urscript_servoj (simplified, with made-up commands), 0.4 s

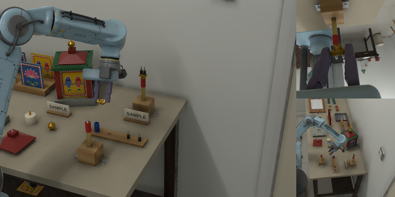R joints -8 34 -38 89 -34 107 107, 475 -168 178, -52 -9 -85, 17 -99 0, 25. Torso joints 416. Camera -615 -755 917, 79 33 -52, 37 -93 -1
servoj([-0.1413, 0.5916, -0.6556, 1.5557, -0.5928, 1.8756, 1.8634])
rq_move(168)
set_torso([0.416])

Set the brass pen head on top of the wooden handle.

servoj([-0.2309, 0.5813, -0.6666, 1.6669, -0.8302, 1.9493, 1.7646])
rq_move(202)
